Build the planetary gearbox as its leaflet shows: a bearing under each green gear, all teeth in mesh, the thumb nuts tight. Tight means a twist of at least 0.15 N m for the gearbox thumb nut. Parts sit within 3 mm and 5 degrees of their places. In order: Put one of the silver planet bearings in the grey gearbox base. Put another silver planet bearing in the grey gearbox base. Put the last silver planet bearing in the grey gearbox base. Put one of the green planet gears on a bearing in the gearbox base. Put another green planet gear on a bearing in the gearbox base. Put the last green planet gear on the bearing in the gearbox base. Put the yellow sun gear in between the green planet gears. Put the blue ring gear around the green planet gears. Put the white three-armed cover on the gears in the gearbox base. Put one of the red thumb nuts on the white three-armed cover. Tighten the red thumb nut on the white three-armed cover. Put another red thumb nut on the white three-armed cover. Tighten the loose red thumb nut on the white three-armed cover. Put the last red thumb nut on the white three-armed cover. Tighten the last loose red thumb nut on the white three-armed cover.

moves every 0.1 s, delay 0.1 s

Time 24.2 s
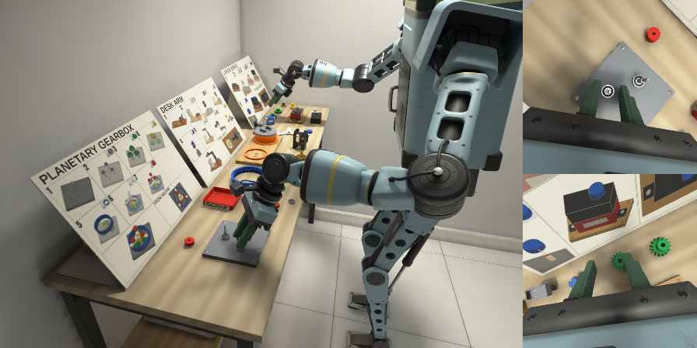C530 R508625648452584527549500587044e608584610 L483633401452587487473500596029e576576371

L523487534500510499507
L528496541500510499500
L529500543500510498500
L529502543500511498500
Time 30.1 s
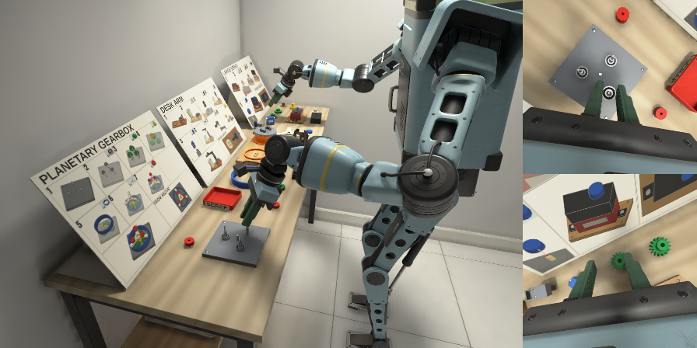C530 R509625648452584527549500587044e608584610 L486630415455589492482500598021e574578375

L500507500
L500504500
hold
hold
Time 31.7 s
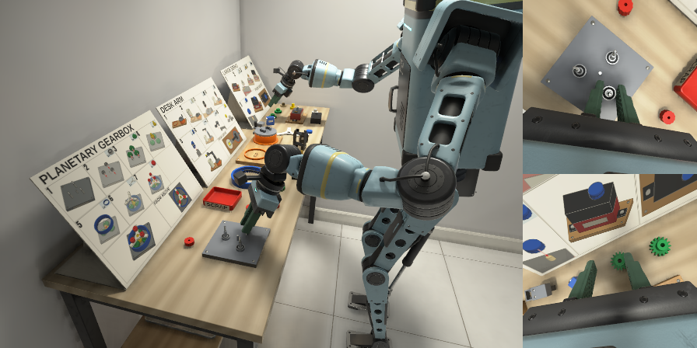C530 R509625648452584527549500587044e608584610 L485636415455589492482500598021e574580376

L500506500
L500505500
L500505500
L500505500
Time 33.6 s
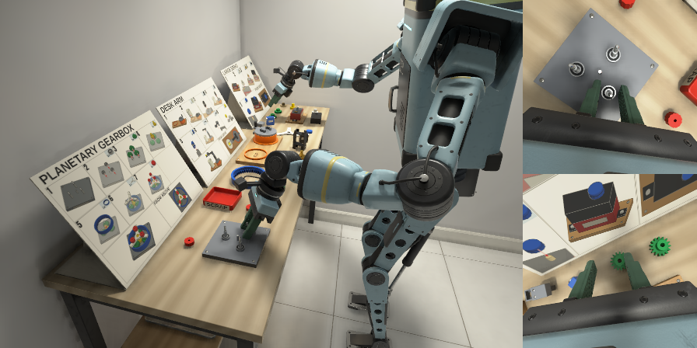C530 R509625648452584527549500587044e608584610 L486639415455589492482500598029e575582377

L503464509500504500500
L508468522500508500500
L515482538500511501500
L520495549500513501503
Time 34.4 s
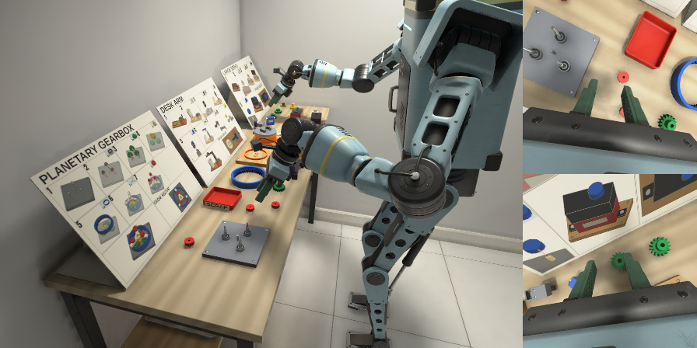C530 R509625648452584527549500587044e608584610 L496625441452588504508500600039e572583380

L522501552500515501500
L521502551500514501503
L521503549501513500500
L517505540501511500500
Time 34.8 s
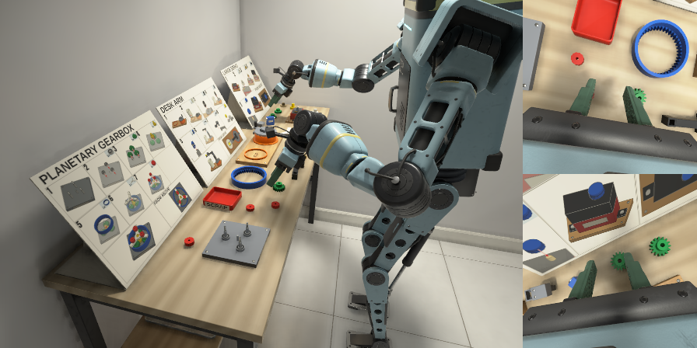C530 R509625648452584527549500587044e608584610 L505626464453587514529500596045e570590390

L512508527500508501500
L507507514500505500500
L503504506
hold
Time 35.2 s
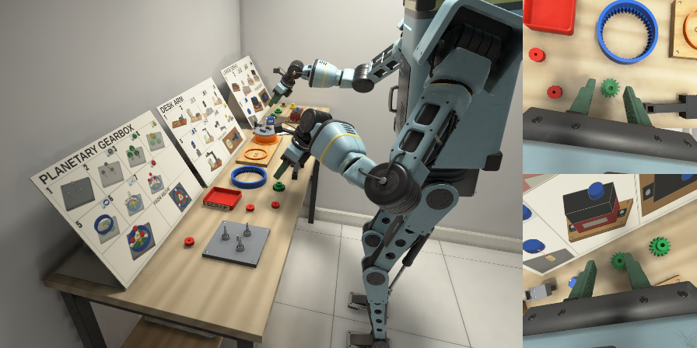C530 R509625648452584527549500587044e608584610 L511628476455587520540500591045e569593396

hold
hold
L498507501500500501491
L496515502500501501485
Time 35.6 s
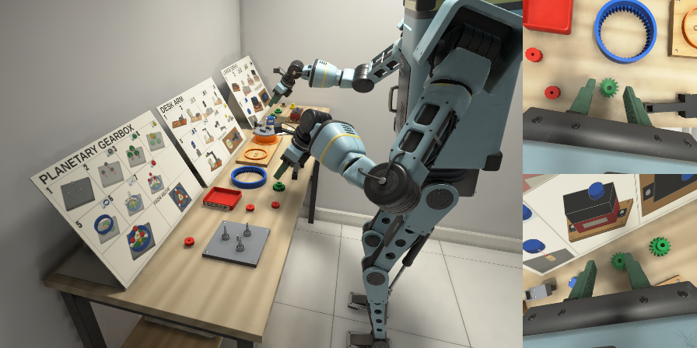C530 R509625648452584527549500587044e608584610 L510629477455587520541500591043e569593397

L496518503
L498516502
L499515501
L500513500
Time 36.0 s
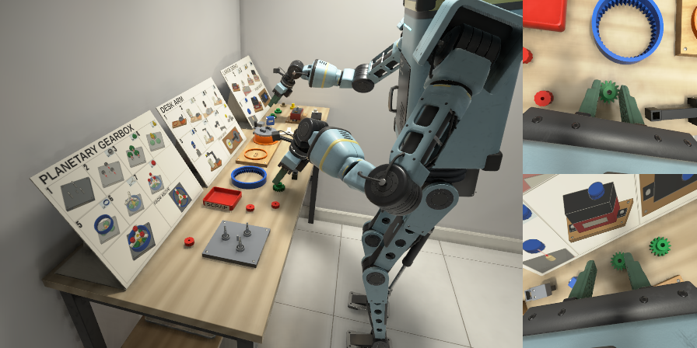C530 R509625648452584527549500587044e608584610 L509636478454587521542500591030e570595398

L500507500
hold
L500500500
L500500500501500500479
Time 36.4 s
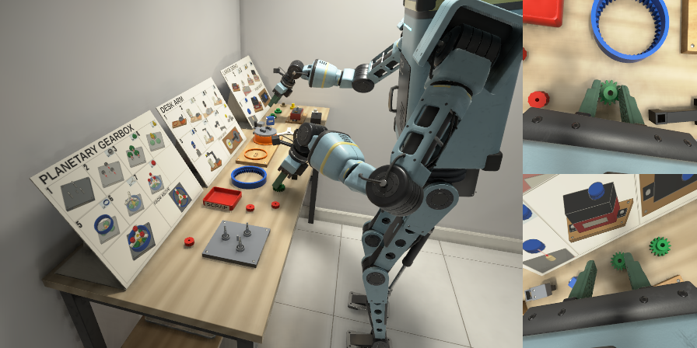C530 R509625648452584527549500587044e608584610 L509638478454587521542500591030e571596398

hold
hold
hold
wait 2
L500491500
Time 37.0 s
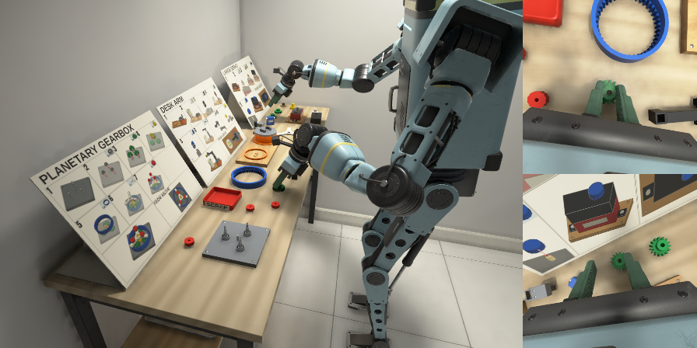C530 R509625648452584527549500587044e608584610 L509639478454586521542499591020e571596398

L499481499500499500500e492494498
L497469494499496500500
L495463487499492500500
L490469472500489500500
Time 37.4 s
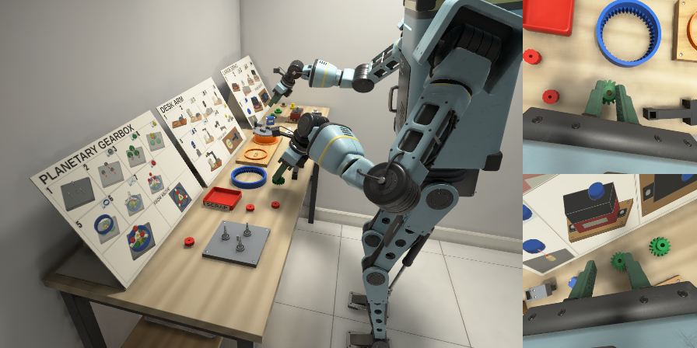C530 R509625648452584527549500587044e608584610 L508629476453586519538500593020e568593397

L485483458500488500500
L482493451500488500500
L481496449500488500500
L481498448499487500500
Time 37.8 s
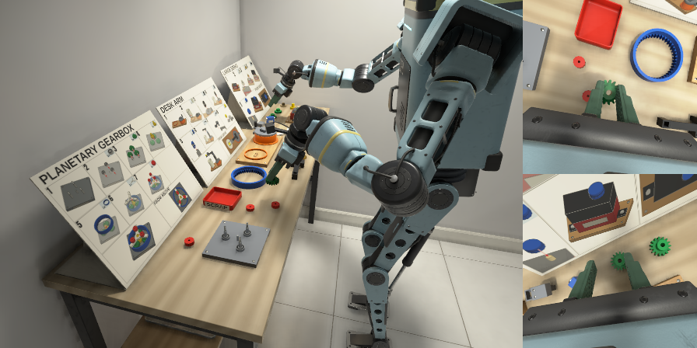C530 R509625648452584527549500587044e608584610 L502622458451586511521500598020e569588388

L481499449499487500500
L481499449500487500500
L482498449500488500500
L482498449499488500500
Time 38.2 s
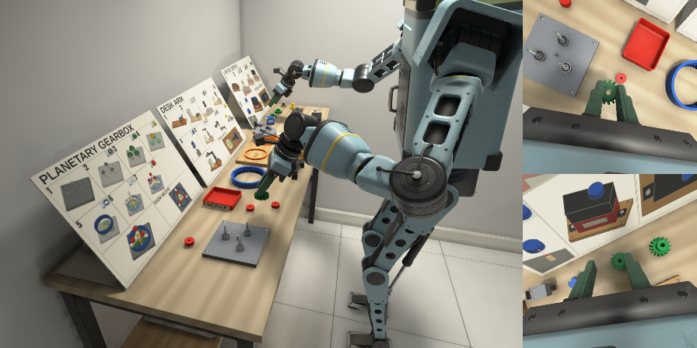C530 R509625648452584527549500587044e608584610 L494621436450587501502500600020e572581378

L481498449499488501500
L482499451500488500500
L484500454500488500500
L487503462500490500500
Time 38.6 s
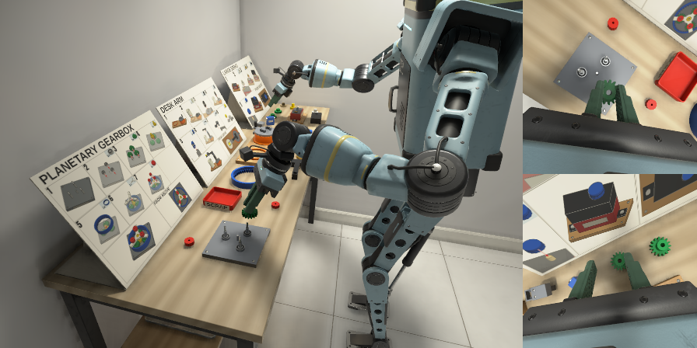C530 R509625648452584527549500587044e608584610 L487621414451587492485500599020e575575371

L490505471499493500500
L492506478499494501500
L494506483500495501500
L497504490
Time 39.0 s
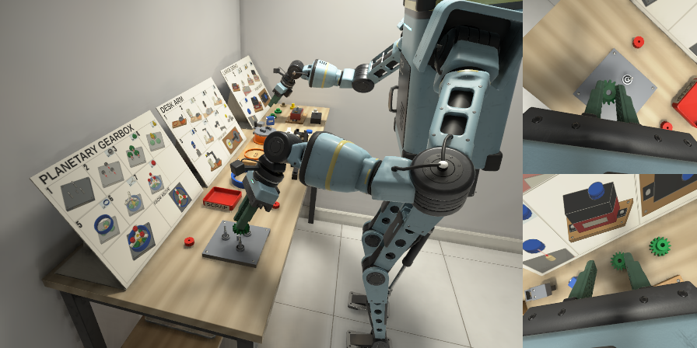C530 R509625648452584527549500587044e608584610 L483623402451586486474500596020e575573369

hold
hold
hold
L501504501500500499500
L501508501
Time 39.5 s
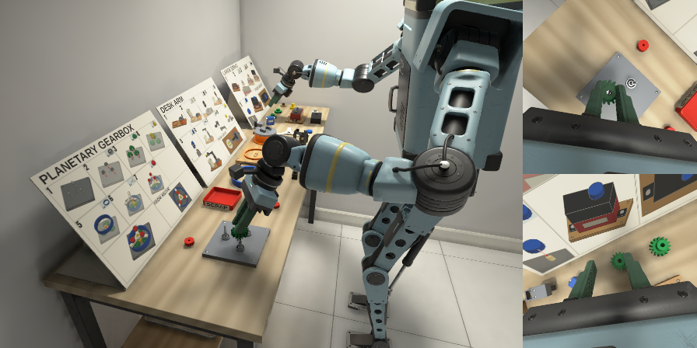C530 R509625648452584527549500587044e608584610 L482624401451586486473500596020e576573369

L500511501
L500512500
L500513500
L500512500
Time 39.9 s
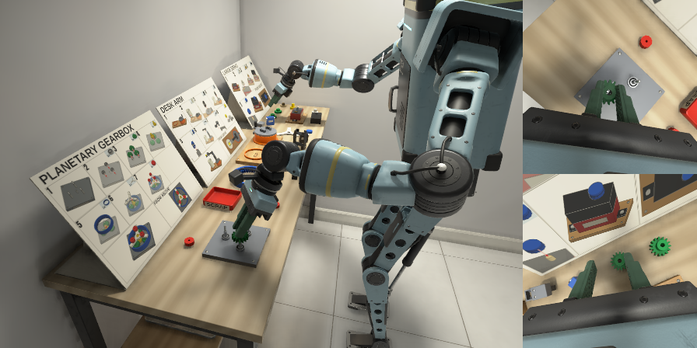C530 R509625648452584527549500587044e608584610 L482628401452587486473500596020e576574370

hold
L500502500
hold
hold
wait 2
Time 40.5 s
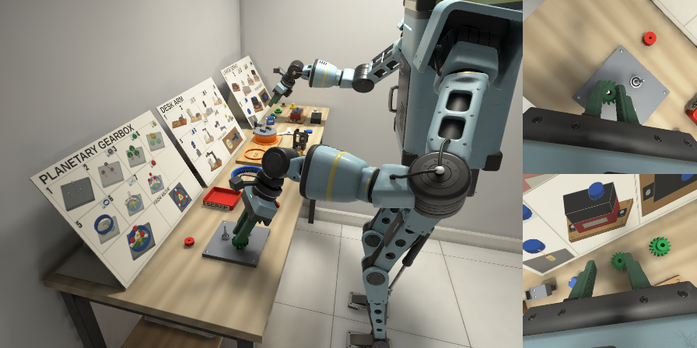C530 R509625648452584527549500587044e608584610 L482631401452587486473500596020e576576371

L500502500
L500503500
L500504500
L500503499
L500504500
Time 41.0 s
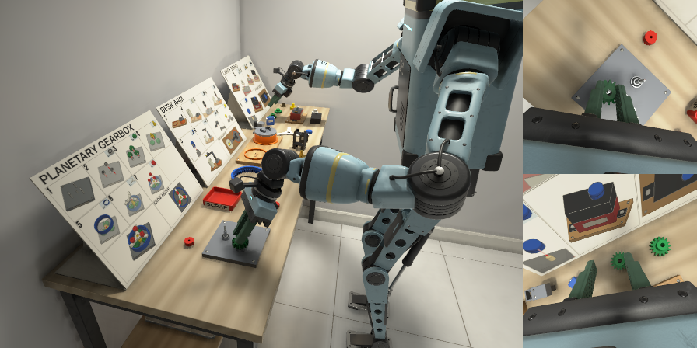C530 R509625648452584527549500587044e608584610 L482632401452587486473500596020e576576371

L500505500
L500505500
L500505500
L500505500
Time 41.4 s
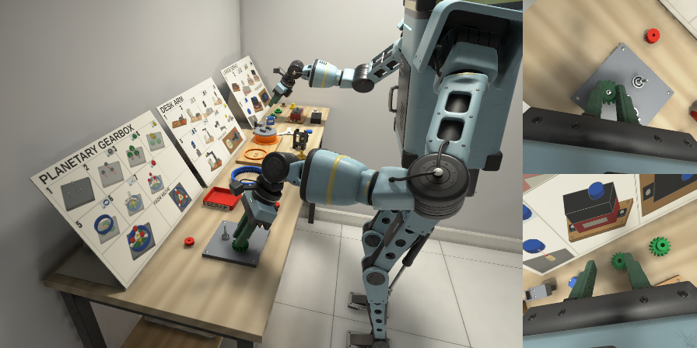C530 R509625648452584527549500587044e608584610 L482634401452587486473500596020e576577372

L500506500
L500504500
L500502500
hold
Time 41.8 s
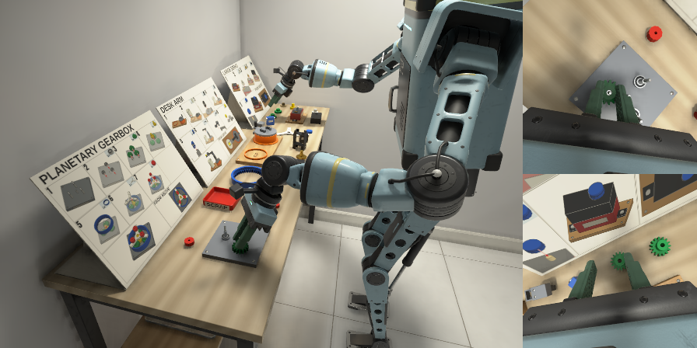C530 R509625648452584527549500587044e608584610 L482636401452587486473500596020e577578373

hold
L500500500
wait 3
R501503504 L500500500500500500515
R503507507 L500499500500500500508
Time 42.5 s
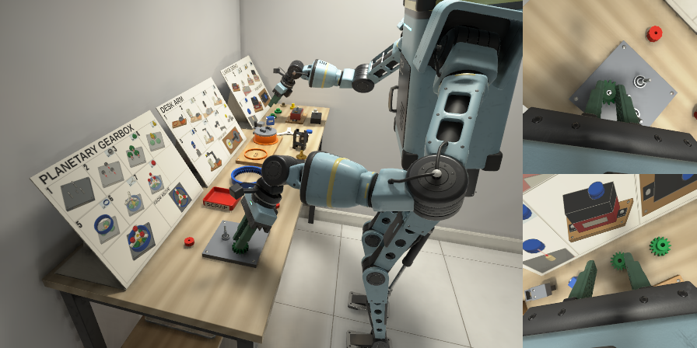C530 R509625648452584527549500587044e608584610 L482636401452587486473500596020e576578373

R503509508499500500500 L500494500
R503508507 L501485500500500500509
R502504505 L506475502
L513467505500501500510
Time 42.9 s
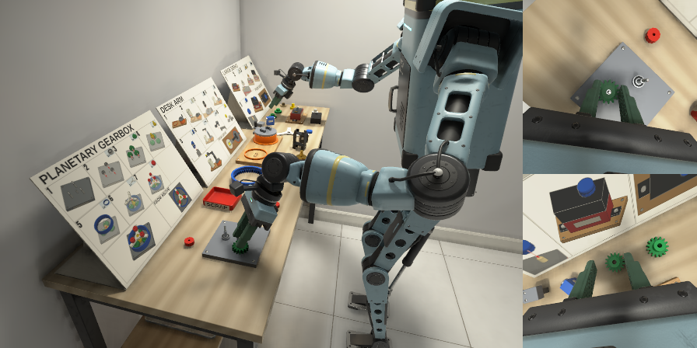C530 R510628651452584526549501587044e608583611 L482633401452587486473500596036e576576372

L519466507500502500500
L523470508500502500504
L519479507500502499500
L513486504
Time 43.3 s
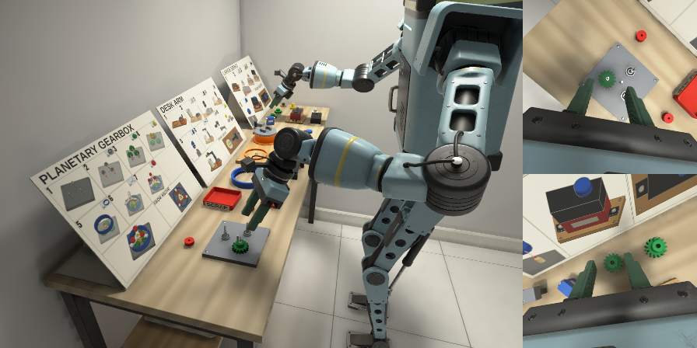C530 R510628652452584526549501587044e608583611 L490619404451586487475500597050e579569365

L506493502
hold
hold
R498508501500500500491
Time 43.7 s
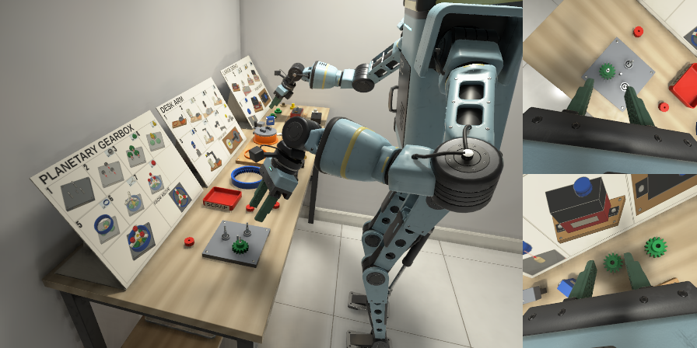C530 R510629652452584526549501587044e608583611 L493615405452587488476500597050e580566363

R496516502501500500486
R495520502
R496517502
R499515501
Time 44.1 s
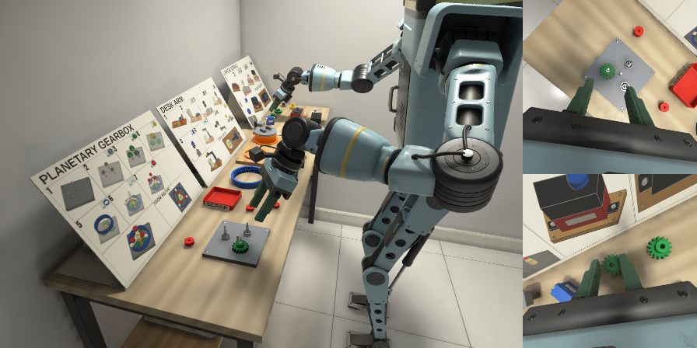C530 R509634652453584527549500587030e606584609 L493616405452587488476500597050e580566363

R500513500
R500508500
R500503500
hold
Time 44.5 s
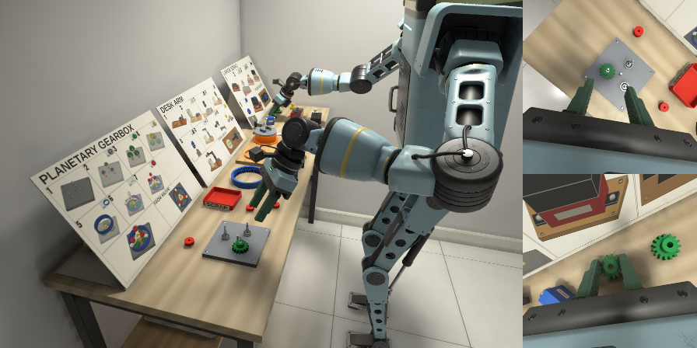C530 R508639653453584527549500587030e605584608 L493616405452587488476500597050e580566363

R500500500500500499478
hold
R500500500500500500500
hold
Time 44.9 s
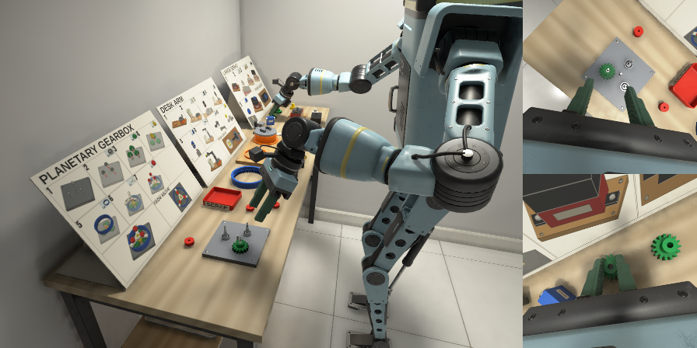C530 R508639653453584527549499587020e604584608 L493615405452587488476500597050e580566363

hold
hold
R500492500
R500481500
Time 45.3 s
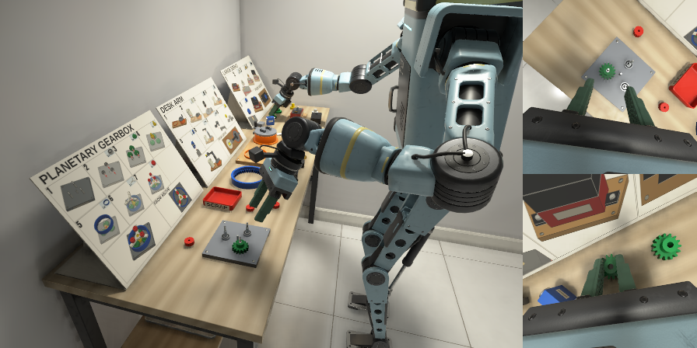C530 R508639652453584527549500587020e604584608 L493616405452587488476500597050e580566363

R500468501
R500460500
R500455500
R500457500e500491508
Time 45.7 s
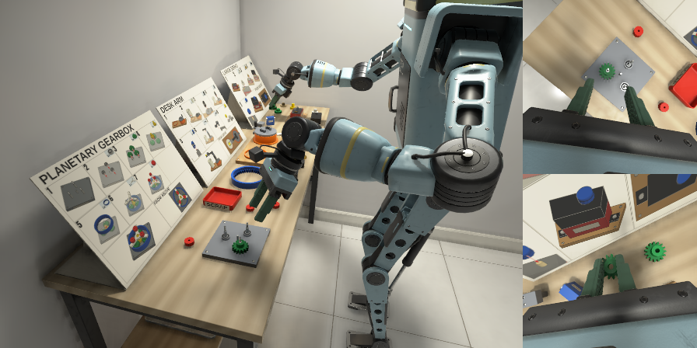C530 R508625652453584527549499587020e606582611 L493615405452587488476500597050e580566363

R500466501
R500478500
R500489500
hold
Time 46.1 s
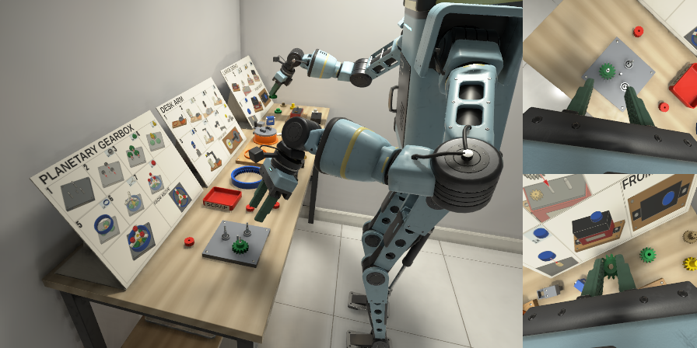C530 R508612653453584527549500587020e606579614 L493616405452587488476500597050e580566363

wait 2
B500501500
B500503500
B501507500
B501511500
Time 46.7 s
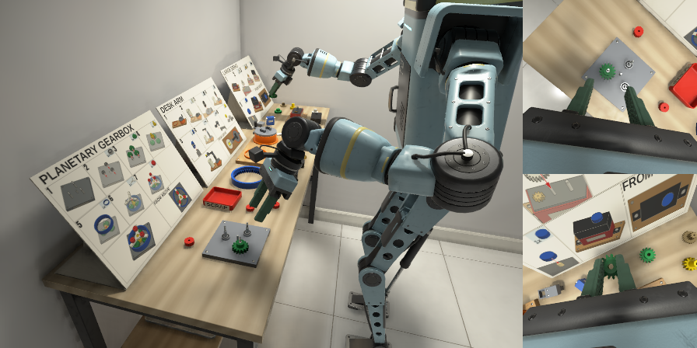C530 R508612652453584527549500587020e606578614 L493615404452587488476500597050e580566363

B502515500
B502519500
B502522500
B503525500
